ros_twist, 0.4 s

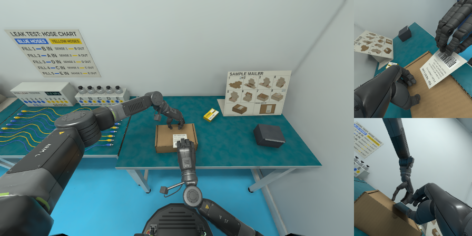R 395 -19 126, 85 5 -53, 52 10 85, 15, tips 15 32 124, 21 62 126, 4 62 125, -13 62 121, -28 64 109. L 532 9 95, -5 2 -100, -10 100 3, 30, tips 15 -24 124, 21 -69 126, 4 -70 126, -13 -70 122, -28 -72 109. Base. Head 0 47. Camera 77 -1 677, 67 0 -74, 0 -100 0

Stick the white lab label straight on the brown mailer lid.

right_twist: {linear: {x: 0.001, y: 0.000, z: -0.001}, angular: {x: 0.00, y: 0.00, z: 0.00}}
right_gripper: {position: 0.000}
right_thumb: {thumb_x: 0.001, thumb_y: 0.015, thumb_z: 0.000}
right_index: {index_x: 0.000, index_y: -0.018, index_z: 0.000}
right_middle: {middle_x: 0.000, middle_y: -0.016, middle_z: 0.000}
right_ring: {ring_x: 0.000, ring_y: -0.013, ring_z: 0.000}
right_little: {little_x: 0.000, little_y: -0.016, little_z: 0.000}
left_twist: {linear: {x: -0.012, y: 0.100, z: 0.077}, angular: {x: 0.00, y: -0.08, z: 0.02}}
left_gripper: {position: 0.030}
left_thumb: {thumb_x: 0.000, thumb_y: 0.000, thumb_z: 0.000}
left_index: {index_x: 0.000, index_y: 0.000, index_z: 0.000}
left_middle: {middle_x: 0.000, middle_y: 0.000, middle_z: 0.000}
left_ring: {ring_x: 0.000, ring_y: 0.000, ring_z: 0.000}
left_little: {little_x: 0.000, little_y: 0.000, little_z: 0.000}
cmd_vel: {linear: {x: 0.000, y: 0.000}, angular: {z: 0.000}}
head: {pan: 0.00, tilt: 0.00}
